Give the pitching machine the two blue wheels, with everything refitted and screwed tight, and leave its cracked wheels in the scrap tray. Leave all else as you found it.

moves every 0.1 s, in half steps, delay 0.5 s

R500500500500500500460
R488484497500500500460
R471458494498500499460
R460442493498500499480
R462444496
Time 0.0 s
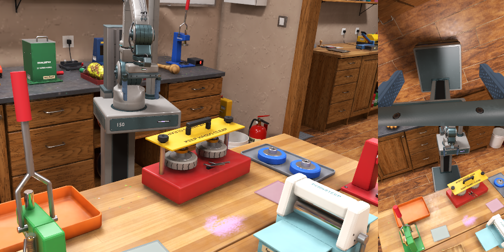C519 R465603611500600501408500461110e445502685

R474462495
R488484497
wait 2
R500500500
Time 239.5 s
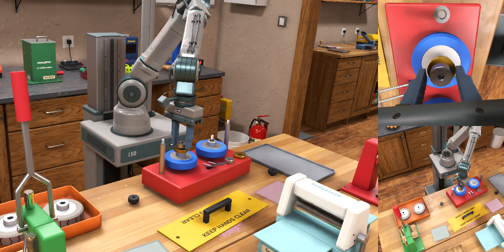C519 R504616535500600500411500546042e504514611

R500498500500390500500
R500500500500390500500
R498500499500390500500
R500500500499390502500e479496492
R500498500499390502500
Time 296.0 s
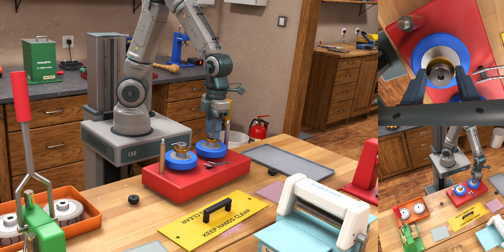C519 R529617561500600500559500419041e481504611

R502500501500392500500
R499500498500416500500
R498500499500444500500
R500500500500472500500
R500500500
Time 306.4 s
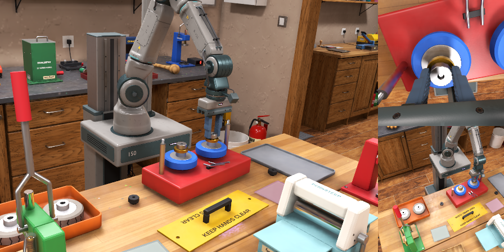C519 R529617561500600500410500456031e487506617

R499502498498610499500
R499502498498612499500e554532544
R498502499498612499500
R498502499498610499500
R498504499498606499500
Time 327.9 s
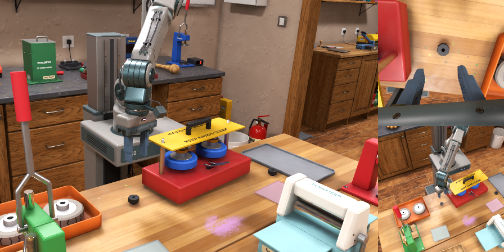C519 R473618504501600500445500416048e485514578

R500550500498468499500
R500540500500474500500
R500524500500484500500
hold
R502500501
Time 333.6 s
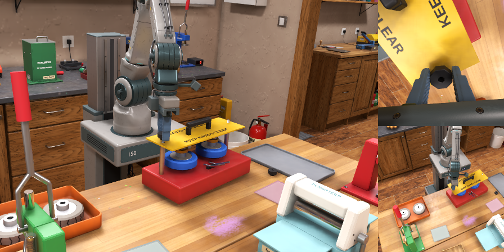C519 R491606522501600500537500407031e473505596

R499500502500612500500e520502503
R499500502501612498500
R499500504501612498500
R499500504501612498500
R501502504501612498500
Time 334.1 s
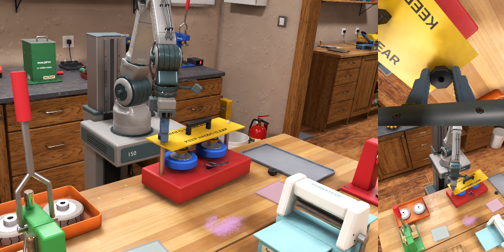C519 R491606521500600500494500400031e474505596

R501502504501612498500
R501502504502612499500e528506506
R503502505502610499500
R503502505501610498500
R503502505501612498500
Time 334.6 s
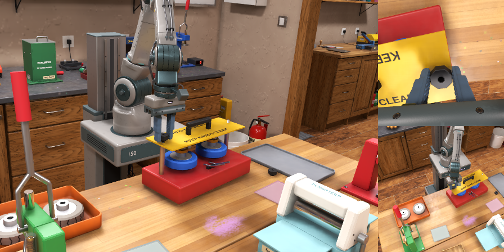C519 R491607521500600500411500455031e478505597

R503502503501612498500e539512509
R505502504501612498500
R505502504501612498500
R505502504499612498500
R506502502499610498500e560526508
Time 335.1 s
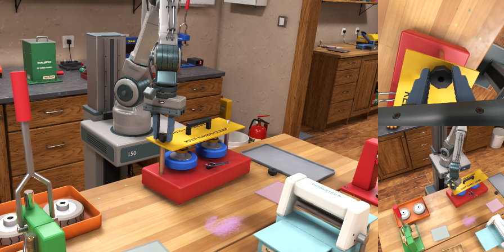C519 R490607521500600500416500554031e486507599

R506504502500610500500
R506504502500608500500
R506504500498584499500
R506504500498556499510
R506504500500530500500
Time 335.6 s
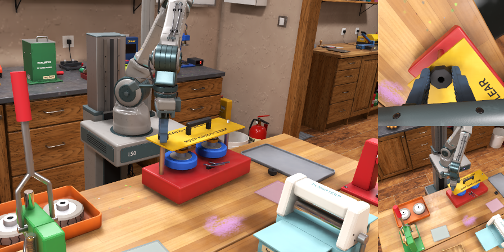C519 R490607521500600500505500600031e499512601

hold
hold
hold
hold
R500498500498492499500
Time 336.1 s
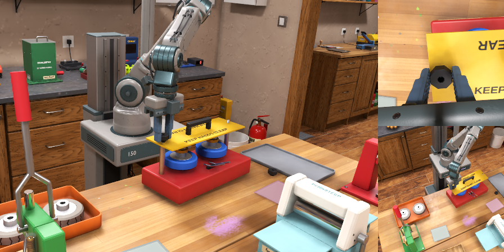C519 R490606522500600500573500569031e510519602

R498498499500456500500
R498500499500414500500
R498500499500396500500
R498498499500392500500
R502498501500392500500
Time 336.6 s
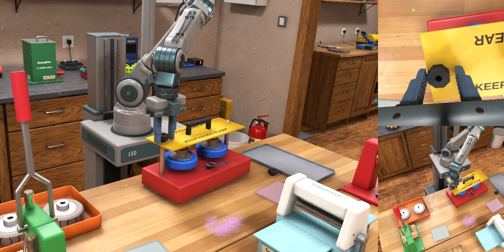C519 R491607522500600500573500568041e510519602

R502498501500392500500
R500498500500392500500
R500500500500392500500
R500500500500392500500
R500500500500392500500e475494493
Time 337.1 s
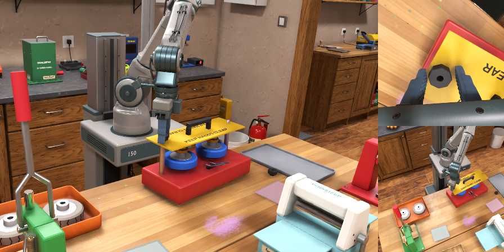C519 R491607522500600500499500600041e495510601

R500500500500392500500
R500500500499392502500
R500498500499392502500
R500498500502392501500
R501500498502392501500
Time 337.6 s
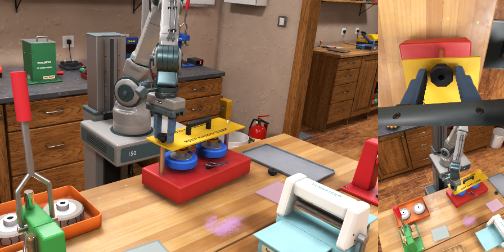C519 R491607522500600500414500551041e483506599

R501500498500392500500
R500500500500392500500
R499500502500392500500
R500500500500390500500
R500500500500390500500
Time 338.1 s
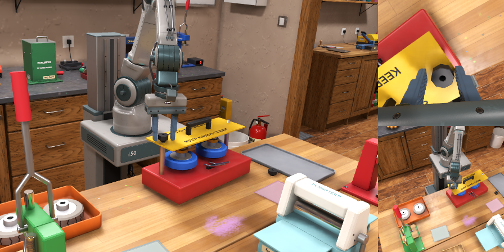C519 R491607522500600500412500453041e478505597

R500500500500392500500e496500501
R500500500498392501500
R500500500498392501500
R498498499500392500500
R498500499502392501500
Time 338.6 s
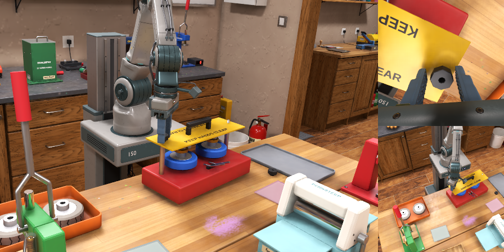C519 R491607522500600501495501400041e474505596

R500500500500396500500
R500500500500418500500
R500500500500444500500
R502500501500470500500
hold
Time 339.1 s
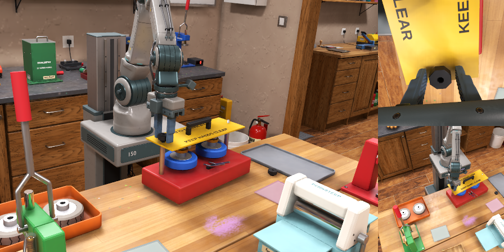C519 R491607522500600500582500443041e472505595

hold
R498500499500502500460
hold
hold
hold
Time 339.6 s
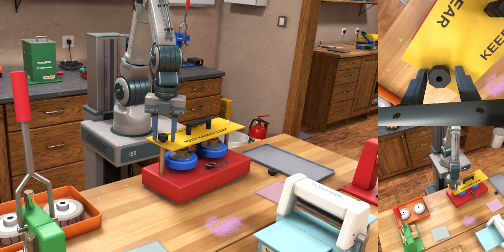C519 R491607522500600500600500496041e470505595

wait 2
R504500499500544500500
R504500501500590500500
R504500501498608499500
R504500501499610498500
R504500501501610498500e515502504
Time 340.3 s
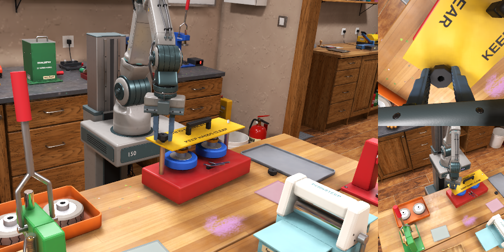C519 R491607522500600500600500495030e470505595

R504500501501610498500
R504500501499610498500
R504500501499610498500
R504500501499610498500
R504500501499610498500
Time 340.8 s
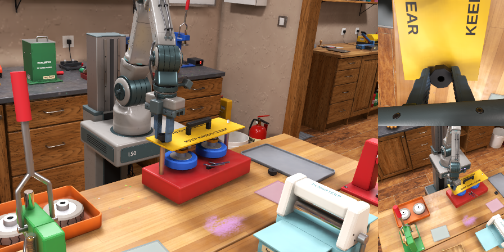C519 R491607522500600500564500423030e473505596

R504500501498610499500
R504500501498610499500e519502505
R504500501498610499500
R504500501498610499500
R504502501498610499500
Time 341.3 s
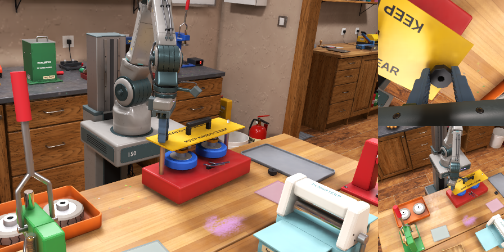C519 R491607522500600501467501405030e475505596

R504502501498610499500
R504502501498610499500e527506507
R504502501498610499500
R504502501498610499500
R504502501500610500500
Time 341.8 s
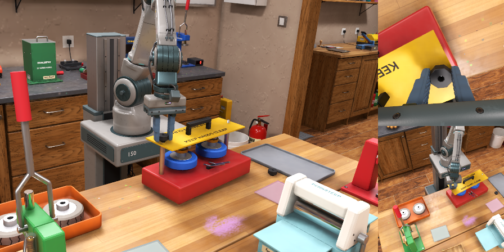C519 R491607521500600501402500479030e480506597

R504502501500610500500e543514508
R504502501500610500500
R504502501500610500500
R504502501500610500500
R504502501500610500500e562530509
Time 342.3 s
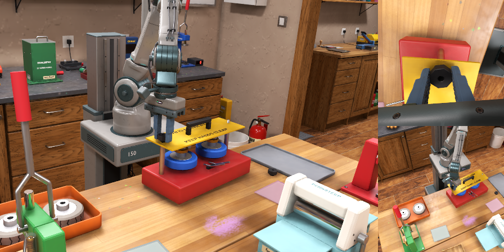C519 R491607521500600500431500573030e488508599

R504502501500604500500
R504502501500582500500
R504504501500558500511
R504504501500530500500
hold
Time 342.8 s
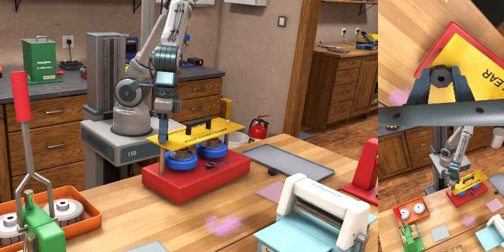C519 R491607521500600501527499596030e501514601

hold
R498498499500494500500
R500498500500456500500
R500500500500414500500
R498500499500394500500
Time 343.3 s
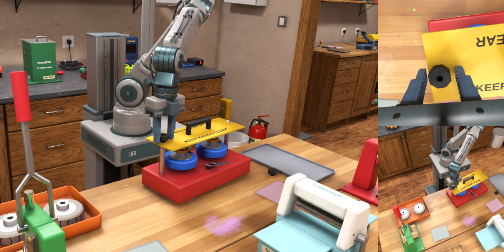C519 R491607522500600501573500568041e509518602

R500498500500392500500
R500498500500392500500
R500498500500392500500e452480493
R500500500500392500500
R500500500500392500500
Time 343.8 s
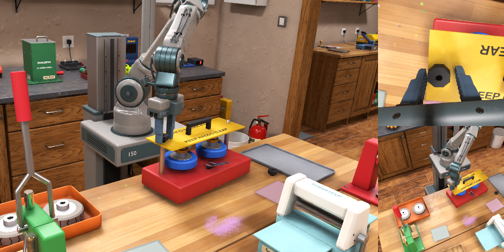C519 R491607522500600500538500592041e500513601

R500500500500392500500
R500498500500392500500
R500498500500392500500
R500500500500392500500
R500500500500392500500
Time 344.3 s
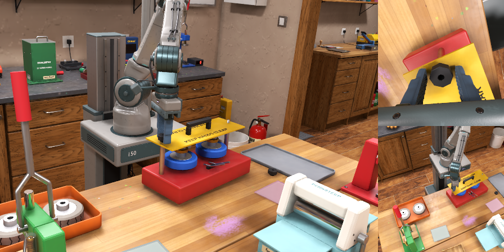C519 R491607522500600500441500581041e487507599

R500500500499392502500e490498497
R500500500499392502500
R500500500500392500500
R498500499500392500500
R498500499499392502500
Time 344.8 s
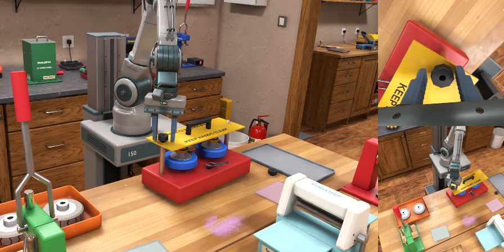C519 R491607522501600500400501492041e479505597

R500500500499392502500
R500498500500392500500
R500498500500392500500
R500500500499392502500
R500500500499392502500
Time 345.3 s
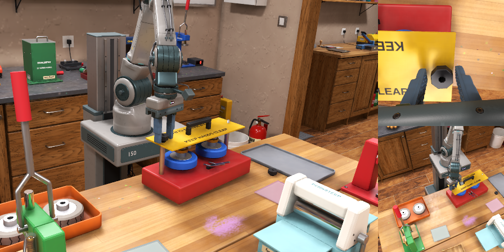C519 R491607522500600500455500411041e475505596

R500500500500392500500
R500500500500390500500
R500500500500396500500
R500500500500418500500
R500500500500444500500
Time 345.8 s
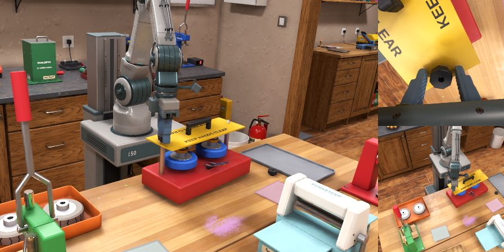C519 R491607522500600500553500415041e472504595

R500500500500472500500
R500500500500492500500
hold
R500500500500500500460
hold
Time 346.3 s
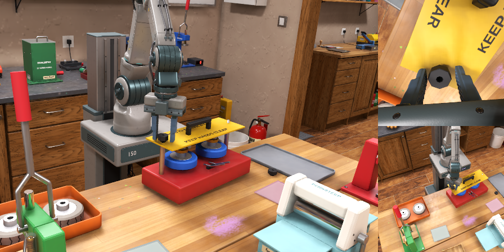C519 R491607522500600500599500488041e470504595

hold
hold
hold
hold
R504500499500546500500e511502505
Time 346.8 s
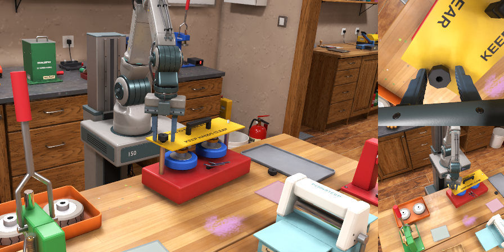C519 R491607522500600500600500496031e470504594

R504500499500590500500
R504500499500608500500
R504500499500610500500
R502500499500610500500
R502500499500610500500
R504500501501610498500
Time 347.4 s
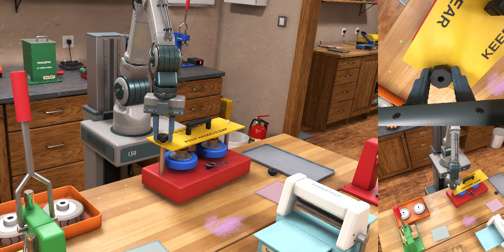C519 R491607522500600500596500473031e471505595

R504500501499610498500
R504500501500610500500
R504500501500612500500e520502503
R504500501499612498500
R504500501499610498500
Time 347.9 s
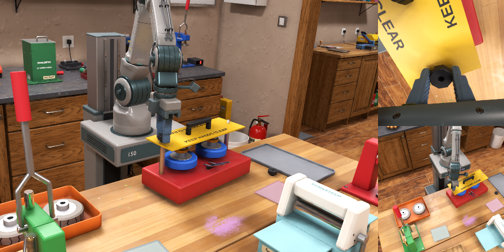C519 R491607522500600500528500404031e473505596

R504500501500610500500
R504500501500610500500
R504500501501610498500e521504506
R504500501501610498500
R504500501500610500500
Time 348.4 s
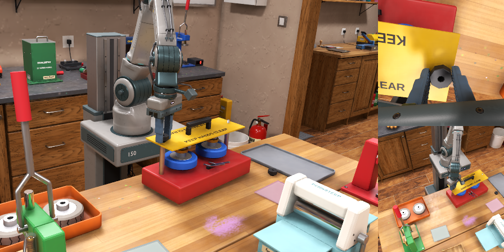C519 R491607521500600500432500427031e477505597

R504500501499610498500
R504502501499610498500e531508508
R504502501500610500500
R504502501500610500500
R504502501499610498500
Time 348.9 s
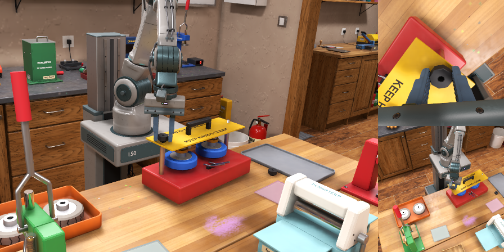C519 R491607521500600500402500520031e482506598

R504502501499610498500
R504502501498610499500e558524510
R504502501500610500500
R504502501500604500500
R504502501500582500500
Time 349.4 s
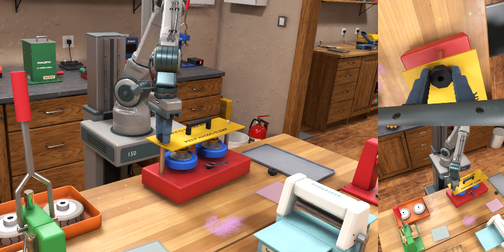C519 R491607521500600500466499594031e492509600

R504502501500558500511
R504502501500530500500
hold
R500500500500502500500
R498500499500494500500
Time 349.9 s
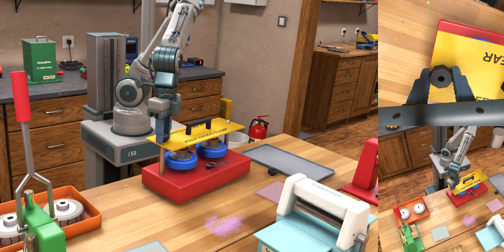C519 R491607521500600501559499581031e506516601

R500500500500454500500
R500500500500414500500
R498498499498396499500
R498498499500392500500
R500500500500392500500
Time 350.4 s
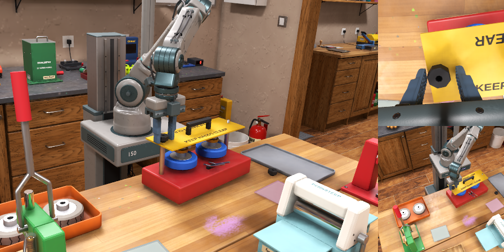C519 R491607522500600501573499568042e508517601

R501500498500392500500
R500498500500392500500e462486496
R500498500500392500500
R502500501500392500500
R500500500500392500500
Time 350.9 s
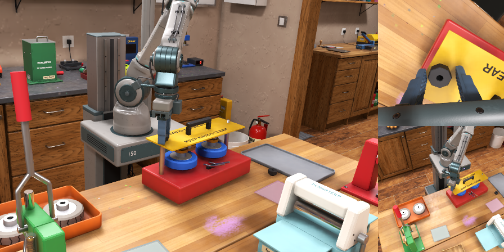C519 R491607522500600500498500600042e493510600

R500500500500392500500
R500500500500392500500
R498498499500392500500
R500500500499392502500
R500500500499392502500
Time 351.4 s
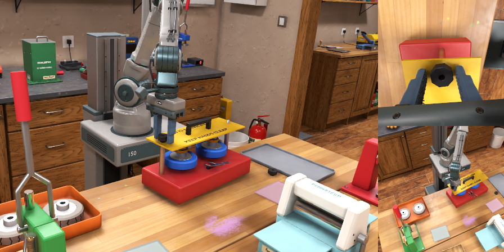C519 R491607522500600500414500551042e483507598

R500500500500392500500
R500500500500392500500
R500500500500392500500e494500498
R500500500500392500500
R500498500499392502500
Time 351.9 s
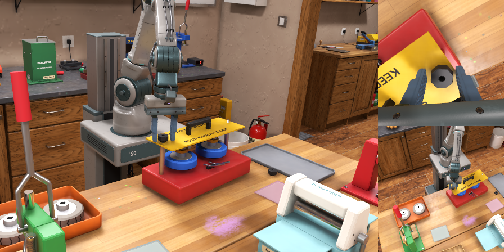C519 R491607522500600500412500453042e477505597

R498498499499392502500
R500500500500390500500
R500500500500392500500
R500500500500392500500
R500500500500392500500
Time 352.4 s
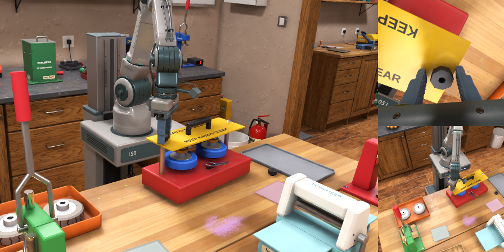C519 R491607522500600500494500400042e474505596

R500500500500396500500
R500500500500418500500
R500500500500444500500
R500500500500470500500
hold
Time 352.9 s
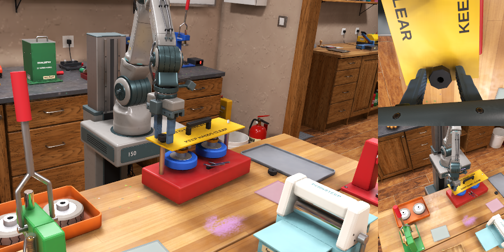C519 R491607522500600500582500443042e471505595

hold
R500500500500502500460
hold
hold
hold
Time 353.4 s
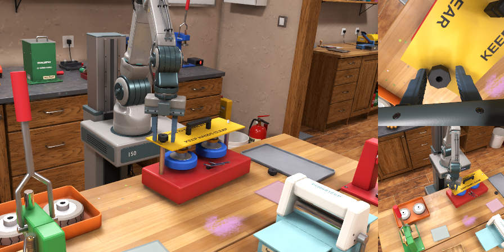C519 R491607522500600501600500496042e470505594

hold
hold
R504500499498544499500
R504500499498590499500
R504500499500608500500e515500504
R504500499501610498500
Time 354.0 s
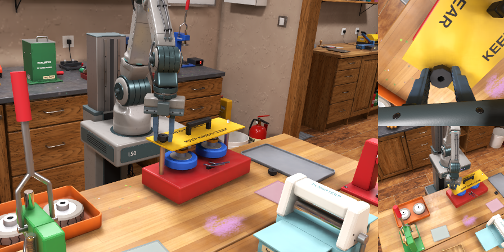C519 R491607522500600501600500495031e470505594

R504500501501610498500
R504500501501610498500
R504500501499610498500
R504500501499610498500
R504500501499610498500
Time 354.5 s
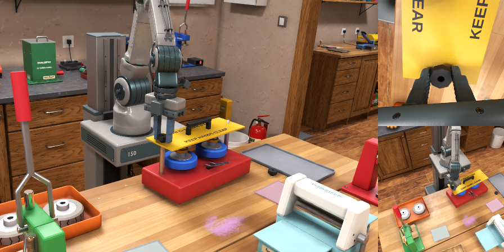C519 R491607522500600500571500430031e472505595

R504500501499610498500
R504500501498610499500e519502505
R504500501498610499500
R504500501498610499500
R504500501498612499500
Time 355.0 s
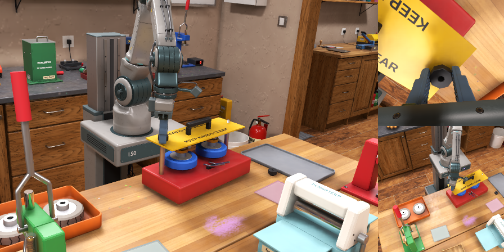C519 R491607522500600500477500403031e474505596

R504500501498612499500
R504500501500610500500
R504500501501610498500e527508507
R504500501499610498500
R504502501498610499500
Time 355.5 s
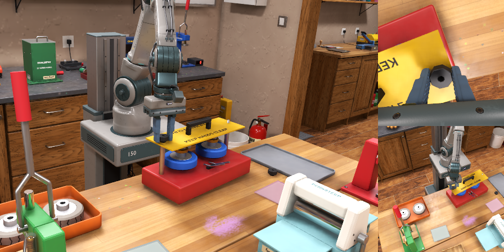C519 R491607521500600500405500469031e479505597

R504502501501610498500
R504502501501610498500
R504502501500608500500e545514508
R504502501498608499500
R504502501498610499500
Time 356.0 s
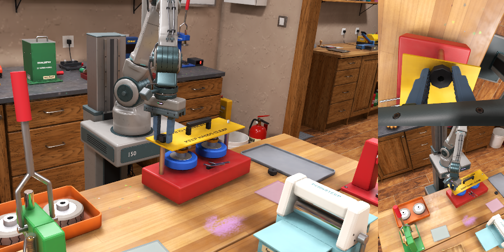C519 R491608521500600500424500565031e485507599

R504502501498610499500e560528508
R504502501498606499500
R504502501498584499500
R504502501500558500510
R504502501500530500500
